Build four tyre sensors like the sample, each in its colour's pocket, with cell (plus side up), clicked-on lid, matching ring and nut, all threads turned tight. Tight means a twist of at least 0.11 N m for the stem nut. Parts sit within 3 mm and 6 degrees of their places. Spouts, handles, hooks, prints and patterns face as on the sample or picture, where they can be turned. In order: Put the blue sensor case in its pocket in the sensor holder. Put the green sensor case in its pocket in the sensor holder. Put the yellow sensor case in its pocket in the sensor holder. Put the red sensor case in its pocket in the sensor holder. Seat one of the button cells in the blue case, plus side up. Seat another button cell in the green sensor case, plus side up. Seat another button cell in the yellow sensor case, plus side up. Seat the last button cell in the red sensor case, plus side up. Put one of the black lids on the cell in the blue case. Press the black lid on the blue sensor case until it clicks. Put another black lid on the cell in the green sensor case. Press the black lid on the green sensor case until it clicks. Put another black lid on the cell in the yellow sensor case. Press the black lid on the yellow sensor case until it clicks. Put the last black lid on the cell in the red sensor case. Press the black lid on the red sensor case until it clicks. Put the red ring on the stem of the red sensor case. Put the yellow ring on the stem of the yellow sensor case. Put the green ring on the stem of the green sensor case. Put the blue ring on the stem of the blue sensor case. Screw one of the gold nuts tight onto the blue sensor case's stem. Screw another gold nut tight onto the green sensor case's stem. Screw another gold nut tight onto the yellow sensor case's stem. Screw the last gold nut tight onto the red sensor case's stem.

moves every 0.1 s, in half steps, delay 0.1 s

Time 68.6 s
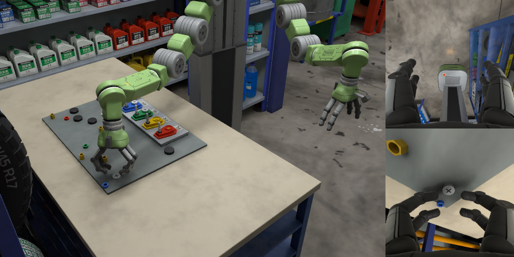C534 R437696481497596471599499486038t518473631i518527631m482527631r482473631e479638565 L636687544500600500414500448126t518574647i518426647m482426647r482574647e615645616

hold
hold
hold
R499504504
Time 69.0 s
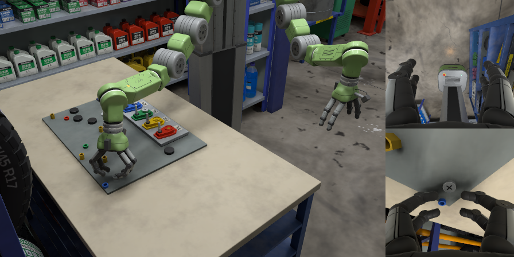C534 R436697479494595470598500481038t518473631i518527631m482527631r482473631e479638565 L636687544500600500414500448126t518574647i518426647m482426647r482574647e615645616

R499510504
R501516504
R501518504
R501518504
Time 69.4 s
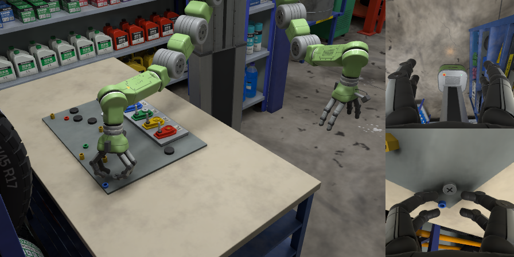C534 R436699479494595470598500481038t518473631i518527631m482527631r482473631e479638565 L636687544500600500414500448126t518574647i518426647m482426647r482574647e615645616

R500514502t500503500i500497500m500497500r500503500
R502510502t500505500i500495500m500495500r500505500
Ri500495500m500495500r500505500
R501502504i500495500m500495500r500505500
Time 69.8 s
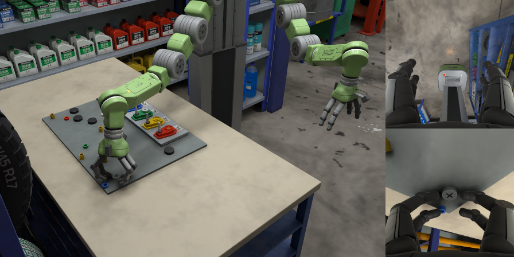C534 R436702479494595470598500481034t518476631i518526631m482524631r482475631e479638565 L636687544500600500414500448126t518574647i518426647m482426647r482574647e615645616

Rt500502500i500495500m500495500r500505500
R499502504t500502500i500495500
Rt500503500i500495500r500503500
R501500506498498500500t500503500
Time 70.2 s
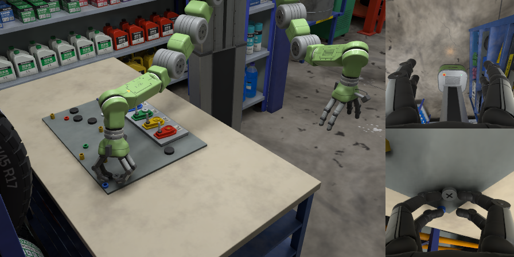C534 R436702479494595470598500481026t518479631i518521630m482519631r482481631e479638565 L636687544500600500414500448126t518574647i518426647m482426647r482574647e615645616

R507494516498492500500t500499499i500499499m500498499r500502499
R513488529500484500500t500501499i500496498m500495498r500505498
R524470555500468500500m500496498r500504498
R534452580500452500500t500504499i500495499m500495499r500505499
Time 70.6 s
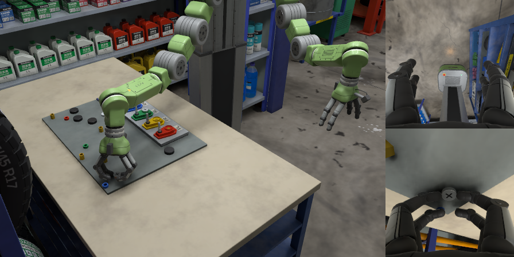C534 R437702482496595469599500486024t518479630i518519630m482516630r482484630e480641568 L636687544500600500414500448126t518574647i518426647m482426647r482574647e615645616

R545440606500438500500i500495499m500496499r500504499
R553432622500430500500t500505498
R555428632502426498500t500504499
R555430632502426498500t500503499i500496499m500500501r500500501e521492563 Le500500498
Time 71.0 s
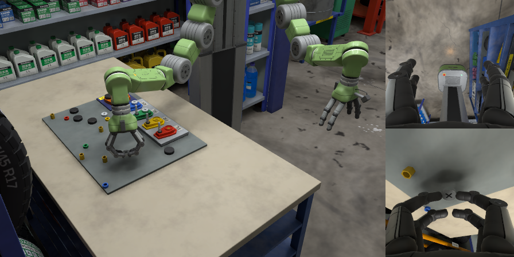C534 R446691501507595469596501526022t518480630i518518630m482511628r482489629e485651582 L636687544500600500414500448126t518574647i518426647m482426647r482574647e615645616

R552438626502428498500t500502499m500501501r500498501
R549450621502430498500i500497499m500502501
R548468623502430498500t500501499m500502501r500498501
R549486629502428498500i500498499m500502501r500498501
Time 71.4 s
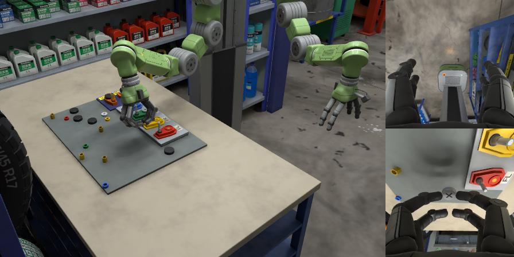C534 R457678528520595476572502570022t518480631i518518631m482512629r482488629e491649596 L636687544500600500414500448126t518574647i518426647m482426647r482574647e615645616

R548512625504430499500
R540536611504436499500
R529552583502452498500t500501500m500501500
R518556554502468498500
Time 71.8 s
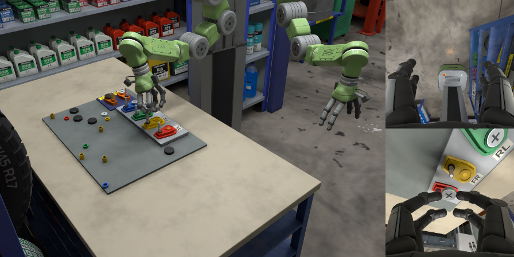C534 R467679552528595489532502595023t518480631i518519631m482513630r482486630e502639611 L636687545500600500414500448126t518574647i518426647m482426647r482574647e615645616

R509546528502482498500r500499500
R504530513
R501514504
hold
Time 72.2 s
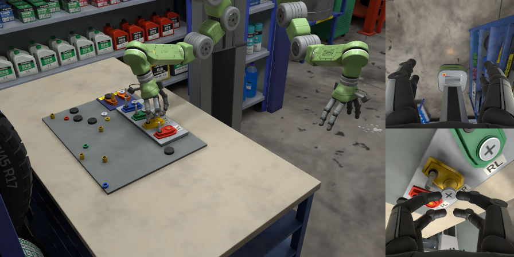C534 R469689559531595494517500599023t518479631i518518631m482514630r482486630e505642615 L636687544500600500414500448126t518574647i518426647m482426647r482574647e615645616

R501500504
hold
hold
R499504504
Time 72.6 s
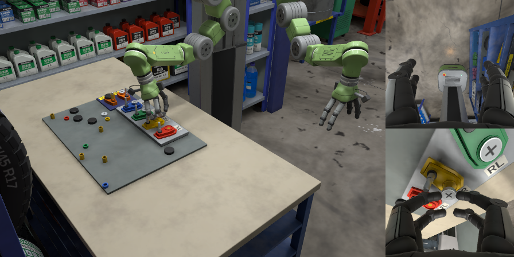C534 R469690560531595494517500599023t518479631i518518631m482514630r482485630e506642615 L636687544500600500414500448126t518574647i518426647m482426647r482574647e615645616

R501510506500498500500
R501514506
R501514504
R499512504
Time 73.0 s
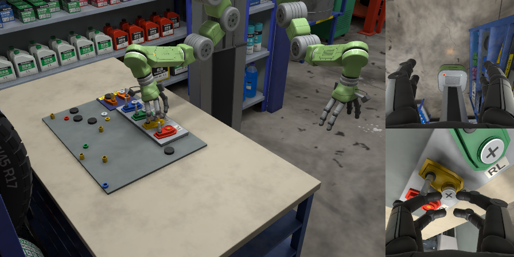C534 R469692560531595495516500599023t518479631i518518631m482514630r482485630e506643615 L636687544500600500414500448126t518574647i518426647m482426647r482574647e615645616

R500506502
Rt500501500i500499500
Rt500499501i500499500
Rt500498501i500501500m500501500r500499500
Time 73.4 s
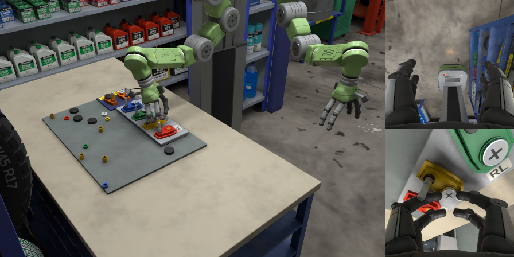C534 R469693560530595495516500599023t518480630i518519631m482514630r482485630e506645615 L636687544500600500414500448126t518574647i518426647m482426647r482574647e615645616

Rt500497501i500502500m500502500r500498500
Rt500496501i500503500m500503500r500497500
Rt500494501i500504500m500505500r500495500
Rt500492501i500504499m500509500r500492500
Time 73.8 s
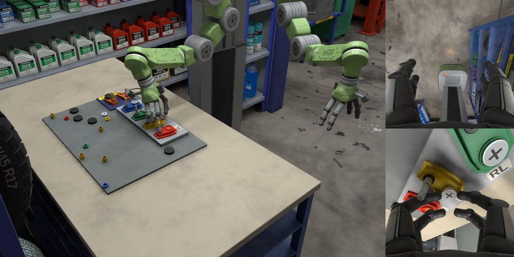C534 R469693560530595495516500599026t518479630i518521631m482516630r482484630e506645616 L636687544500600500414500448126t518574647i518426647m482426647r482574647e615645616

Rt500498499
Rt500501499
hold
Rr500499500
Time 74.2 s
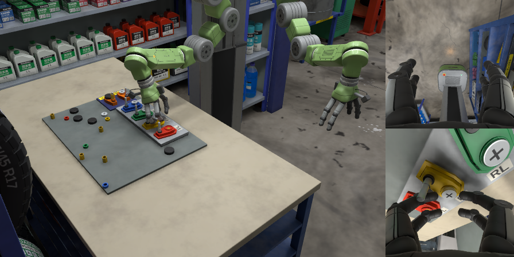C534 R469694560531595495516500599035t518474630i518524630m482524630r482476630e506645615 L636687544500600500414500448126t518574647i518426647m482426647r482574647e615645616

R501494504
R501488504t500502500
R496484501t500508500i500494500m500494500r500506500
R490486500t500512500i500489500m500489500r500512500
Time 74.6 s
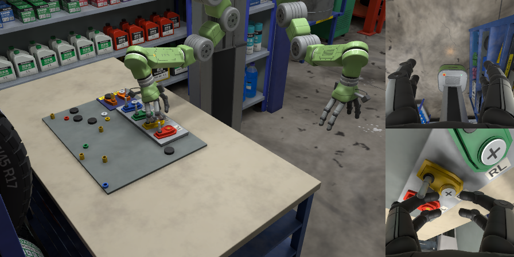C534 R469692560531595495516500599033t518476630i518525630m482524630r482476630e506644616 L636687544500600500414500448126t518574647i518426647m482426647r482574647e615645616

R490490500t500511500i500488500m500489500r500512500
Rt500508500i500493500m500493500r500505500
Ri500495500m500495500r500505500
Rt500499500i500497500r500503500
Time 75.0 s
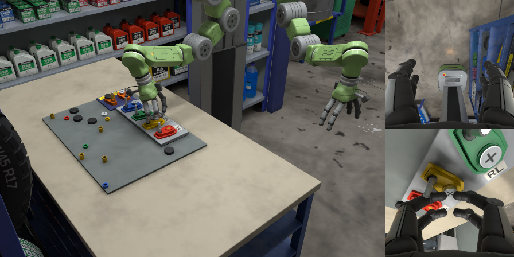C534 R468691560531595495516500599009t518489630i518513630m482514630r482487630e505643615 L636687544500600500414500448126t518574647i518426647m482426647r482574647e615645616

R501500504i500499500m500500501r500501500
R502504502t500502498i500492496m500492496r500508496
R500508502t500502500i500499500m500499500r500501500
R500510502t500504498i500494497m500494497r500506497
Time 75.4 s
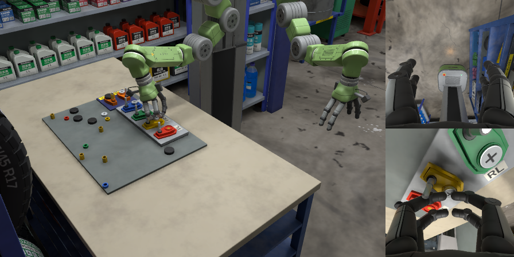C534 R468692560531595495516500599004t518489629i518508629m482509629r482492629e505643615 L636687544500600500414500448126t518574647i518426647m482426647r482574647e615645616

R502512502t500500501i500503502m500502502r500497502
R504514503t500499502
R504514503i500505503m500503502
R503520505t500497504i500505504
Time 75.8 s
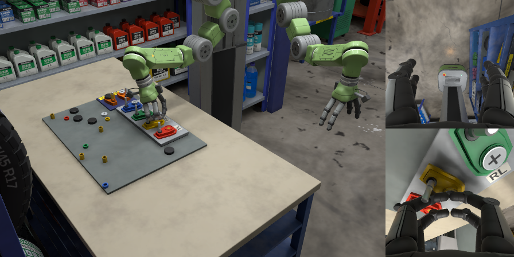C534 R468693560530595494516501599000t518491628i518507628m482509630r482490630e505644615 L636687544500600500414500448126t518574647i518426647m482426647r482574647e615645616

R503522505
R503524505t500496505i500506505
R503526505t500496506i500507506
Rt500495506i500507507
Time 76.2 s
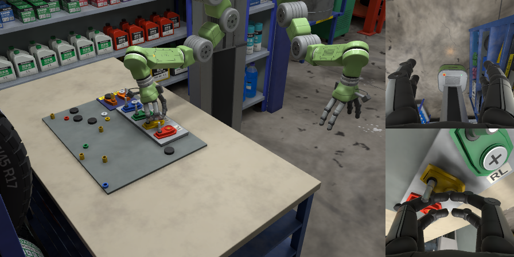C534 R468693560528596494516501599000t518492627i518508627m482510631r482490631e505645615 L636687545500600500414500448126t518574647i518426647m482426647r482574647e615645616

Rt500494507i500507508
Ri500508508
Rt500493508i500509509
R503522505t500492508
R503516505t500492509i500510510
R503504505t500491508i500511509
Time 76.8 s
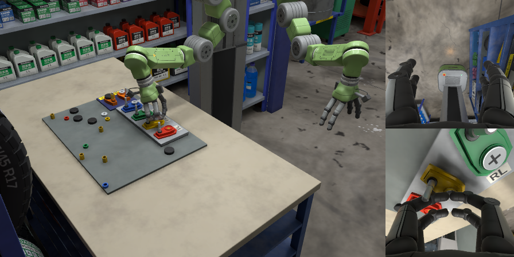C534 R468693560528596494516501599000t518492629i518508628m482510631r482490631e505645615 L636687545500600500414500448126t518574647i518426647m482426647r482574647e615645616

R503488505t500490508i500512509
R499472506501506496500t500484506i500518506m500506500r500494500
R489454506500514498500t500480502i500522502m500512500r500488500
R470444509500534500500t500487497i500515496m500515500r500485500
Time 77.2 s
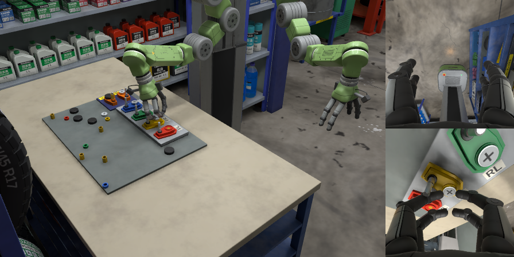C534 R467689560529595494519500598026t518479637i518521637m482513631r482487631e505643615 L635687544500600500414500448126t518574647i518426647m482426647r482574647e615645616

R450448515500554500500t500496496i500504495
R429462521502572502500t500502496i500497495
R412476524502586502500t500503497e474516497
R402490527504594503500t500502498e472520499
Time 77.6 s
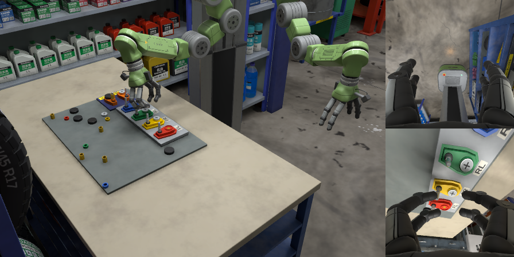C534 R455680563524596484557500582041t518472632i518529631m482526631r482474631e502640615 L636687544500600500414500448126t518574647i518426647m482426647r482574647e615645616

R399504528504594503500e472520499 Le500494500
R399518530506594503500i500499500e470532498 Le502490502
R396532534505596505500e466542496 Le500490502
R395548538506596503500
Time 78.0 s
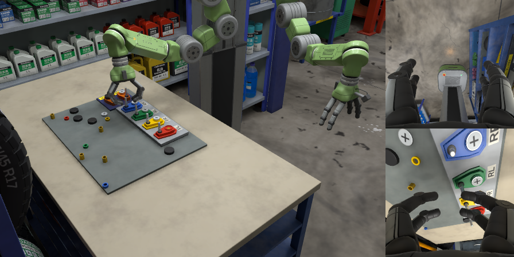C534 R431683569506597476598499520038t518473631i518527631m482526631r482474631e494647614 L636687544500600500414500448126t518574647i518426647m482426647r482574647e615644616

R395554538506596503500
R402556537504590501500
R415550533504580501500
R438538527504562501500
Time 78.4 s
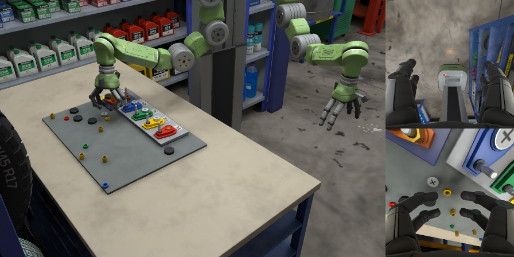C534 R412693575493597479593499464038t518473631i518527631m482526631r482474631e487653613 L636687544500600500414500448126t518574647i518426647m482426647r482574647e615644616

R460524519504542503500
R480512510502522502500
R495504505500508502500
hold
